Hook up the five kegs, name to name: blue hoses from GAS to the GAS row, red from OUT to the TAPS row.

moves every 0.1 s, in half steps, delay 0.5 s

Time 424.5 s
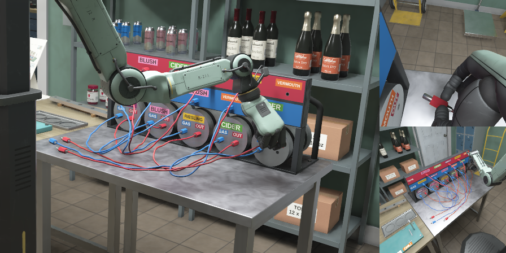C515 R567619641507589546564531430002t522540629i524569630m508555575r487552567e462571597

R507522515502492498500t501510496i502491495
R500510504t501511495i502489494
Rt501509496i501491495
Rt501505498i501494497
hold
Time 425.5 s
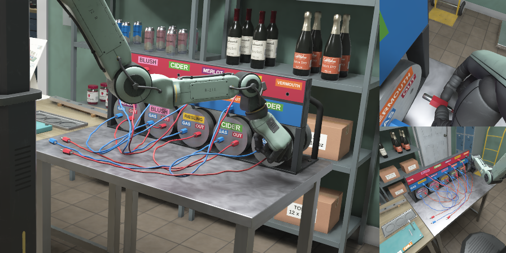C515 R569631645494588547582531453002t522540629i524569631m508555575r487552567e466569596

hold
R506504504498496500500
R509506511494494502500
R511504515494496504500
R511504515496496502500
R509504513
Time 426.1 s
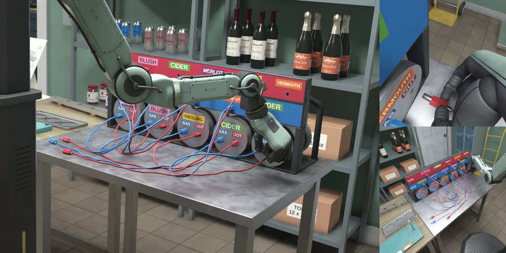C515 R569630645494588547582531452002t523540629i525569631m508555575r487552567e466569596

R507500511498500500500
R507498511
R507498511
hold
hold
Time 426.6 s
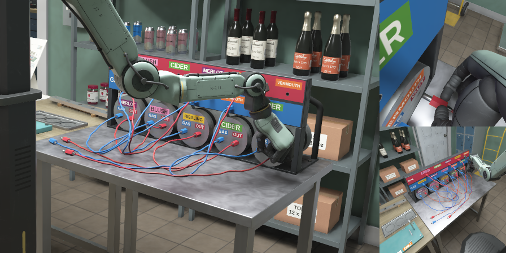C515 R572632649491589544584531455002t523540629i525569631m508555575r487552567e470567599

Rt501507497i501493496
Rt502509496i502492495
Rt502512495i502489494m500500501
R500500502502502500500t502514493i502487492
R502498502502506500500t502516492i502486491
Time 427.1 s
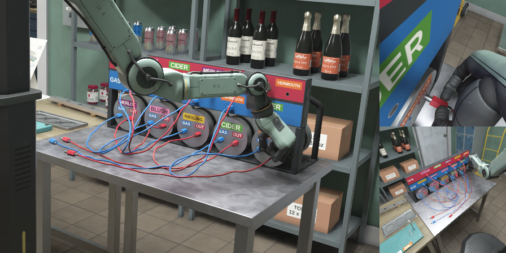C515 R573632650491590543584530454002t522540629i525569631m508555575r487552567e473565601

R502496502502506498500
R502496504502506498500
R502496504502508498500
R504494502502508498500
R506494504504506498500
R508494507504504496500
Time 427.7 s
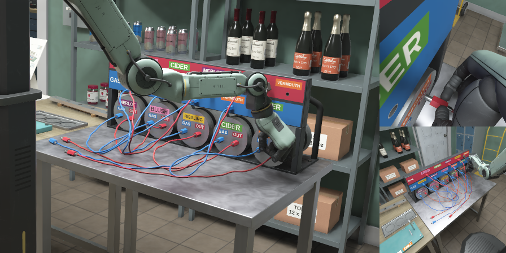C515 R573632651492589544583531453002t522540629i524569630m508555576r487552567e472565601

R509492513504504496500
R511492515504502496500
R509494513
hold
R506494506502502498500
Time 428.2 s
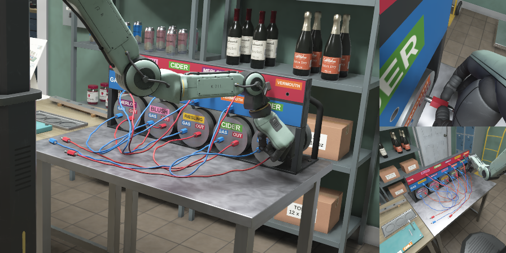C515 R573631651496588547580531449002t521540629i524569630m508555576r487552567e471566600

hold
hold
R504496502t504512495i502489494
R500500498t501504498i501496498
Rt500499500i500501500
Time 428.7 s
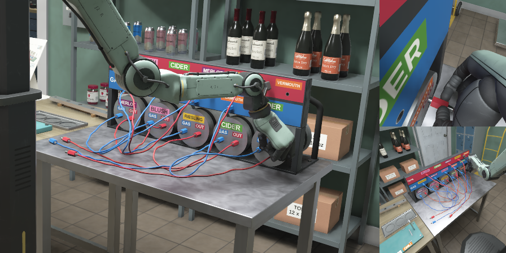C515 R574631652498587549580531448002t521540629i524569630m508555576r487552567e471566601

R500500498
R495502490502500498500t500499500i500501500
R487506483504502498500t500499500i500501500
R483506481506502496500t500497500i500503500
R483504485506502496500t500493500i499508500m500499504r500499504
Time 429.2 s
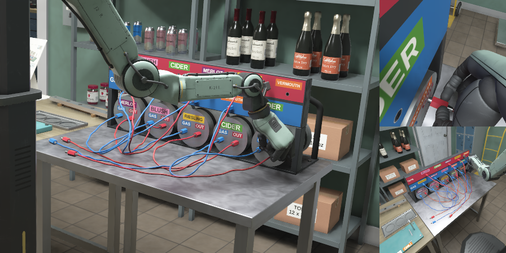C515 R574631652499587549580530448003t521540629i524569631m508555576r487552567e470566600

R489502491t501496500i499507500m500498508r500497507
Rt501499500m500498509r500497508
Rm500500507r500498507
Ri500498500m500500506r500500506
Rt500504500i500495500r500500504
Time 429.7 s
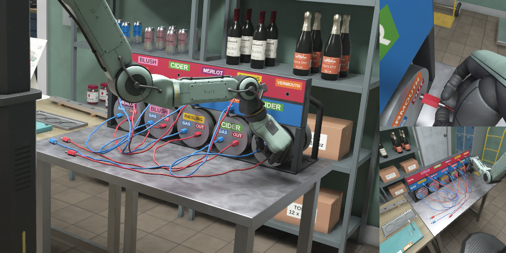C515 R571632649501585552580531448007t521537629i524572631m508554576r487552567e466569597

R500500500t500505500
R500500502i501495500
Ri501495500
Rt500501500i500495500
Rt500502500i500495500
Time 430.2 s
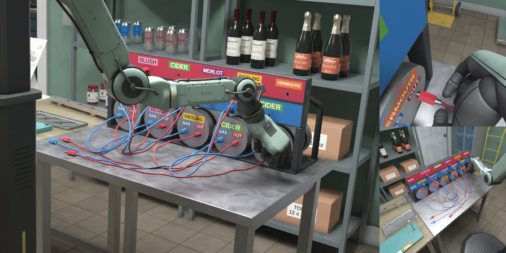C515 R570632648502585553580531448011t522535629i523577631m508552589r487548579e464570596

Rt500503500i500495500
Rt501504500i501495500
Rt500505500i500499500
Rt500505500
Rt500505499i500501499
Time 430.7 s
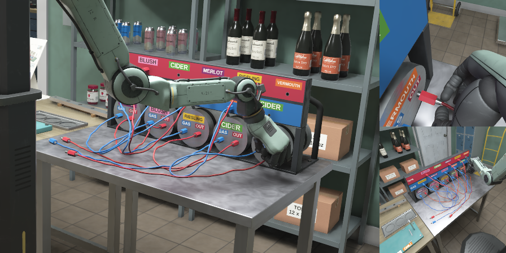C515 R571632649502585553580531448001t522540629i524569631m508552590r487548580e464570596

Rt500505499
Rt501503498i501495498m500500499
R500500500t501506496i501491496m500500496r500500497
Rt501507496r500500496
Ri502491496m500500496
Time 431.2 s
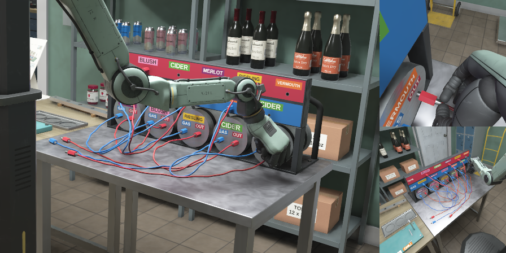C515 R570632648502585553580531448000t522545629i524567632m508552590r487548580e464570596

R504498506t501508496m500500496r500500496
R509496513m500500496
R513494519t501509495i501491495m500500496r500500497
R514494525t503511495i502489494m500500496r500501497
R516494529t503512494i502488493m500500496r500501497
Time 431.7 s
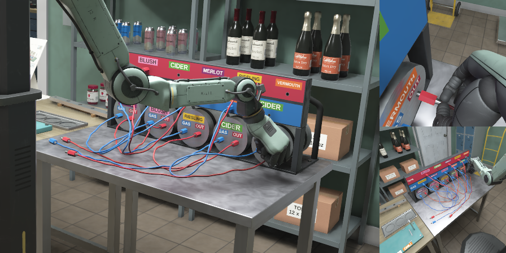C515 R570632648502585553580531448000t522546629i525565631m508552586r487548576e464570596

R518492531t504513493i502486492m500500497r500501497
R518494531t505515492i503485491m500501497r500501497
R521492538
R525490544r500502499
R528490548
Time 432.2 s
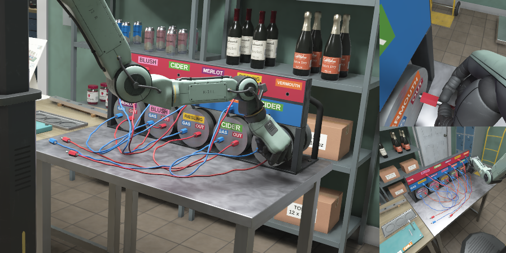C515 R572632650502585553579531447000t520546628i526565631m508553579r487549571e466569597

R530490549
hold
R525488542t505509496i502491495m500500503r500499502
R519490534t504497500i500503499m500499507r500499506
R514490521t503489503i499511500m500499512r500496509
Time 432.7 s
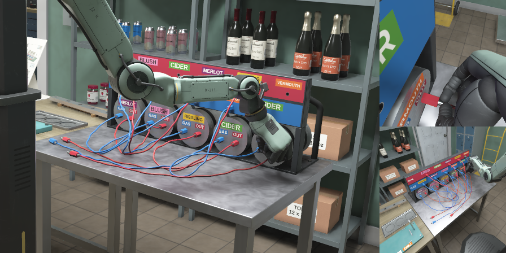C515 R572632650501585552578532447000t519546627i525565630m508554576r487551568e468568599

R509490513t502487502i498512501r500497508
R504492502t501490501i498511502m500500506r500499506
R499500490t501497500i499506502
R495502484i500500501
R497496490i500498500
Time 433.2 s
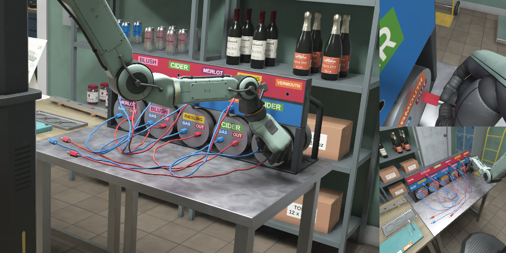C515 R572632651502585553579531447000t520545627i525568629m508553581r487550572e467568599

R498498496
R500502500
R500504502
R496508500
R492512497
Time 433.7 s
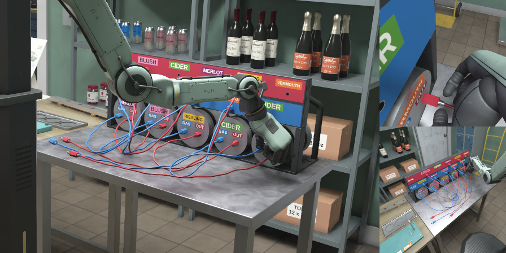C515 R572630650502585553580531448012t522534629i523579631m508552589r487548580e466569598

R494510498
hold
R498500502
Rt500501500i500498500
Rt500504500i501495500
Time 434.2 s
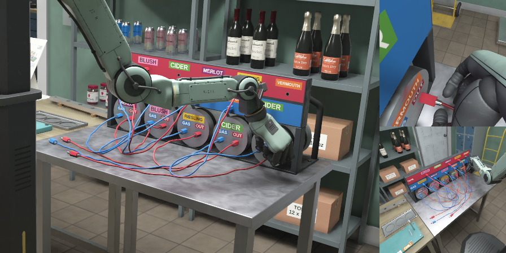C515 R572632649502585553580531448011t522535629i523578631m508552589r487548580e466570597

Ri501495500
Rt500503500i501495500
Rt500502500i500495500
Rt500502500i500495500
Rt500502500i501495500
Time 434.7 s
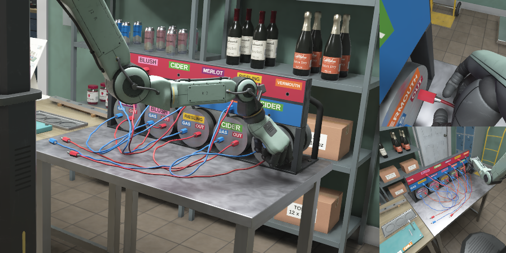C515 R571633649502585553580531448009t522536629i524576631m508552589r487548580e465570597

Rt500503500i501495500
Rt500504500i501495500
Rt500505499i501495499
Rt500505499i500500499
Rt500505499
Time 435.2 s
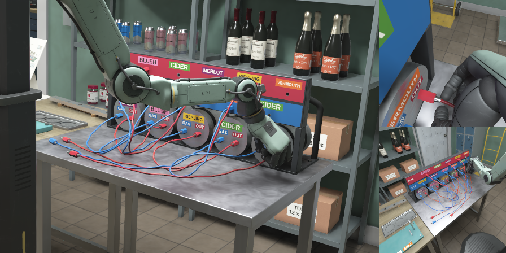C515 R571633649502585553580531448001t522540629i524569631m508552589r487548580e465570597

Rt500500499i500499499
Rt501504497i501493497m500500499r500500498
Rt501507496i501490496m500500496r500500496
hold
R500498502m500500496r500500496
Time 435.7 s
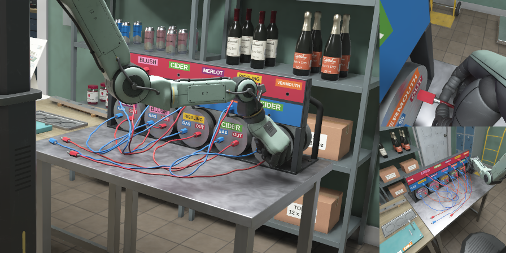C515 R571633649502585553580531448000t522544629i525566631m508552589r487548580e465570597

R503496508t501509496i502491495m500500496r500500497
R507496513t501511495i502489494m500500496r500500497
R511494519t501512494i502488493m500500496r500501497
R514492523t502513493i503487492m500500496r500501497
R518490529t502514492i501485491m500500496r500501497
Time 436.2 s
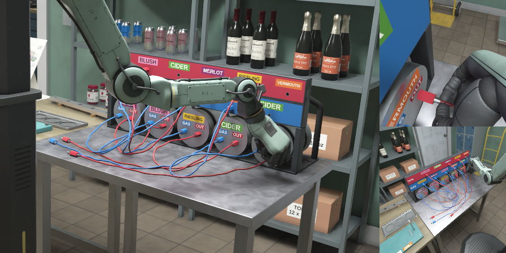C515 R571633649502585553580531448000t522544629i525564631m508552586r487549576e465570597

R519486534t503515493r500501497
R523484538m500501498
R527484542r500501498
R530480547m500501499r499501499
R530480549
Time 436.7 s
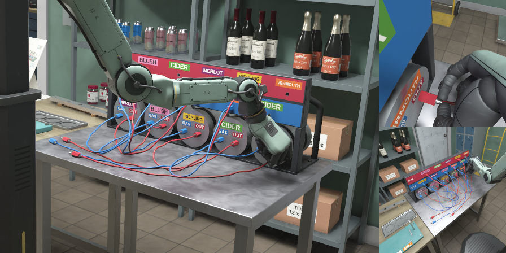C515 R572633650501585553579532447000t521546627i527564630m508553579r487550571e466569598

R532480549
hold
hold
R525480538t508511496i502487492m500500501
R520480530t505502499i500497496m500499506r501499505
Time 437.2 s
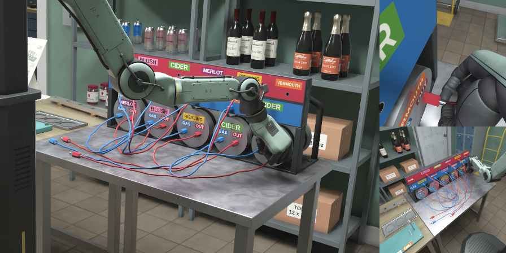C515 R572633651501585553578532446000t516547626i526564630m508554576r486551568e468568599

R514482521t506491503i498509499m500498509r500500508
R507482511t506487504i499512500m500499507r501498510
R504484496t506488503i499511501r500498507
R499492486t502494501i499507500m499501505r500498504
R495502484t501499500i500502500
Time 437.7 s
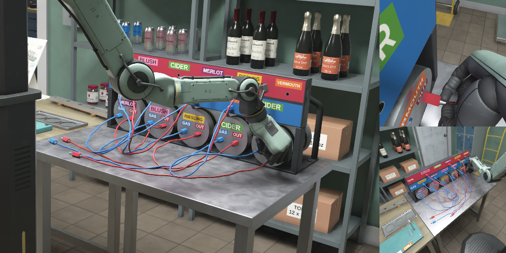C515 R572633651502585553578532446000t515547626i525565630m508554577r486551568e468568599

Ri500499500
Rm500500501
Ri500498500
hold
R498498502
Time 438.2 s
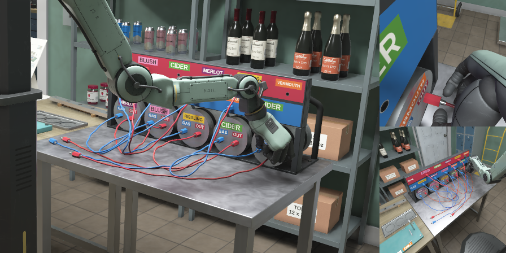C515 R572631650502585553580531448013t523534629i523580631m508553588r486548579e466569597

R498490496t500499500
R497478486
R492466471
R485458459500498500500
R472450450500494498500
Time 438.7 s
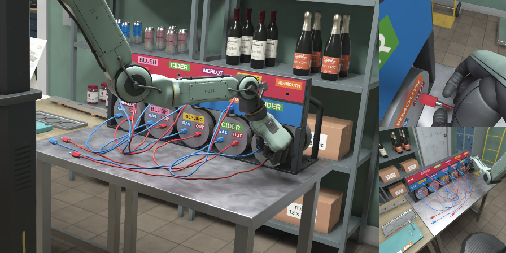C515 R572631650502585553580531448012t523535629i523578631m508553589r486548580e466569597

R450444444498488500500
R433440457496484500500
R423438484496480500500
R415438505496478502500
R413438515494476502500
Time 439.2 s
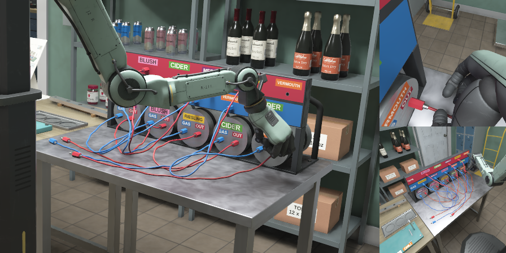C515 R570622642502585553580530449012t523534629i523578631m508553589r486548580e463572594

R412440519494474502500
R410442523496474502500
R410448523496476502500
R406456527494474502500
R403464530494472500500
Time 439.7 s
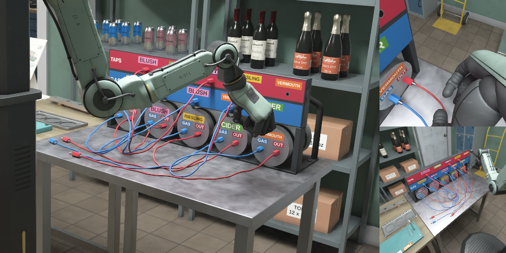C515 R549605636495587549588528461012t523534629i523578631m508553589r486548580e449578587

R401472534496472500500
R399484538496474500500
R399496540496474498500
R400508544498474498500
R402520546498474498500
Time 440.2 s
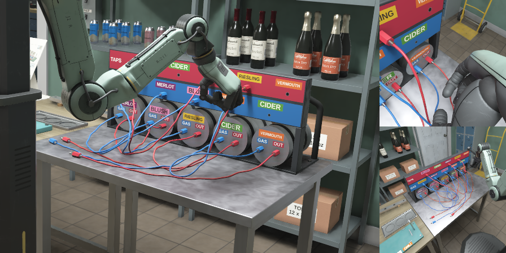C515 R524591641485590542595525481012t523534629i523578631m508553589r486548580e439580586

R406534547498476496500
R412546547500478496500
R416552548502480498500
R418558548502480496500
R418560546502480494500
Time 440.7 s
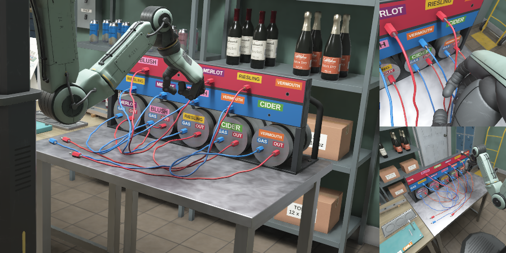C515 R496589652479592534598521503012t523534629i523578631m508553589r486548580e427582582

R414556543502480494500
R410552541502480494500
R407548539502480494500
R405544535502478494500
R401540532503478492500
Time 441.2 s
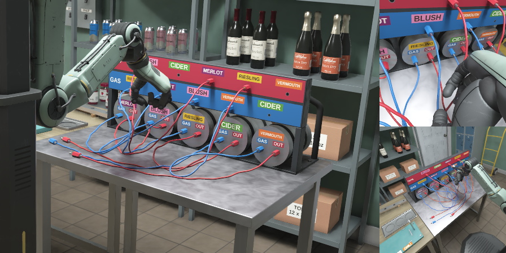C515 R472603664478593529596516523012t523534629i523578631m508553589r486548580e417582571

R397534530505478492500
R395530528505476492500
R394526524505476492500
R392522522505476492500
R390518517505476492500m500500501
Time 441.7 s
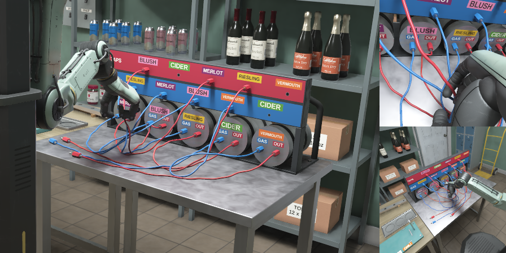C515 R447616674479595525591509541012t523534629i523578631m508553589r486548580e417581562

R389516513507476492500
R397526510505478492500
R409548507502482496500
R430562502500486498500i501492499
R456558501i502490498
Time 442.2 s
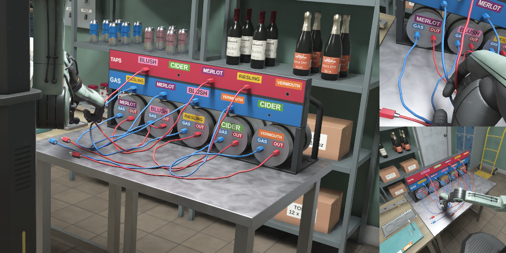C515 R419623681483595525580499559013t523534629i523579631m508553589r486548580e423581561

R472548496i502486498m501499499
R479534490i503482497
R479524490496494498500i503479497
Ri503478497
Ri503477496
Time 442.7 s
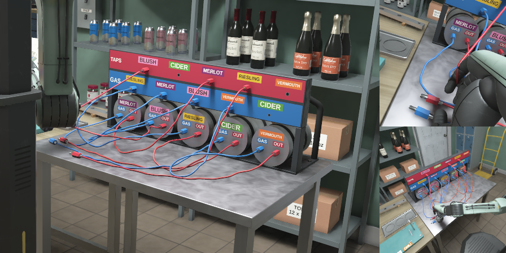C515 R399631685484595526571492570018t523533629i522589632m508553590r486548580e425582567

Ri504476495
Ri504476495m499501501
Ri504476495
Ri504477495
Ri504477494m500502502
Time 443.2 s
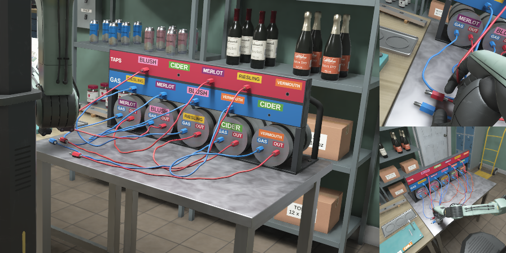C515 R398633685483595527571493570016t523534629i522587631m509552589r486548580e425582568

Ri504477494
R481522490i503477493m500502502
Rm500502502
hold
R479526492498492494500
R476530494501488490500
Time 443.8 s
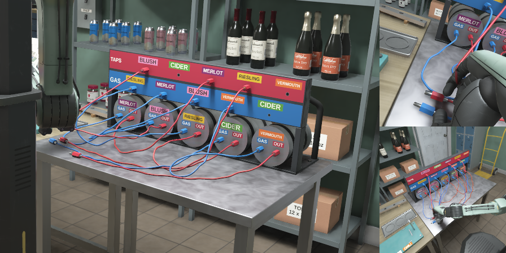C515 R398633685483595527572493570013t523534629i523580631m508552589r486548580e425582568

R474538498503484486500
R472544504507482483500
R470552504507482483500
R468556497505484486500
R469556491499486490500
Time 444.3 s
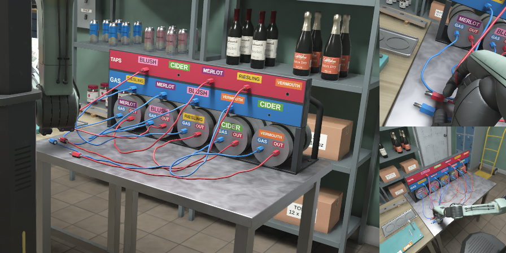C515 R398634685483595528571492570012t523534629i523579631m508552589r486548580e425582568

R469554487m499501501
R467548485492490493500
R465542483488490495500
R492502501500500498500t500498499i504478494m500500499 B500500500
Rm500499499
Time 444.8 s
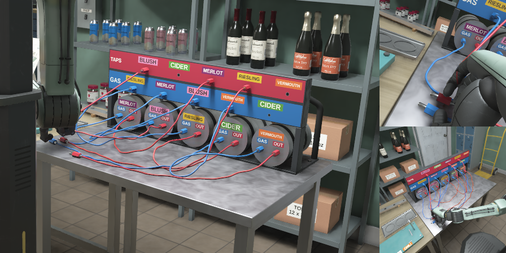C515 R398639689488593535564481574014t523534629i523581631m508553590r486548580e425582567

Rt500499500m500499499
Ri503483495
Ri503484496
Ri502485496
Ri502486496m501500501
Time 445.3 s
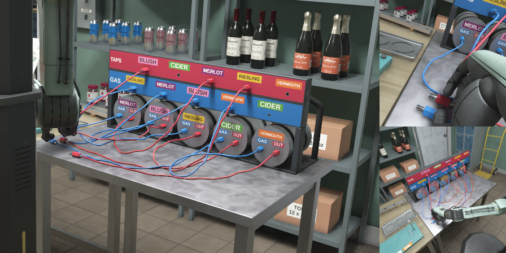C515 R399638690484592536567483573013t523533628i523578630m507553590r486548580e425582567

R480520494
Ri502487496
Ri502487497m500501500
Ri502488497
Ri502488497
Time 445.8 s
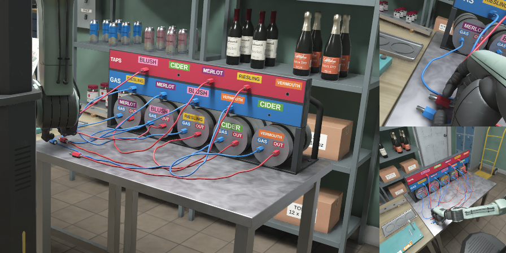C515 R399638690485592536566482573013t523532629i523577630m507552589r486548580e425582567

Ri502489497
hold
hold
Ri502489498
Rm500499500
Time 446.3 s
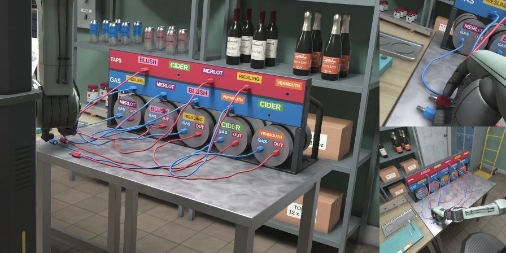C515 R399638690486592536566482573014t523532629i523578630m508553590r486548580e425582567

hold
Ri502489498
Rm500499499
Ri502490497
hold
hold
Rm500499498
hold
Ri501490499
hold
hold
Rm499499499
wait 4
Rm500499499
hold
hold
Ri502490497
hold
hold
hold
Rm501499498
hold
hold
hold
Ri502490499m500499500
hold
hold
hold
Ri502489498m499500500
hold
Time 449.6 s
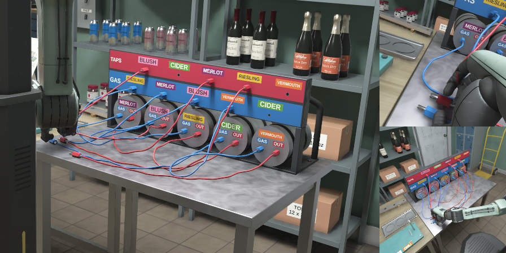C515 R398638690486592536566482573015t522532629i523581631m508552589r486548580e425582567

hold
Rm500501500
hold
Ri502488497
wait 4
Ri502487497
hold
hold
Rt500499500
R498514498501498492500t499495500i501491498
R510510503503500490500t500492500i501496498m500500501
R518506505505500488500t499491502i500500501
R525502508509500487500i499502501
R531498509509502489500i499503501
R535494509509504489500i499504500
R535492509509504491500i499505501
R529494508507504492500i499505501
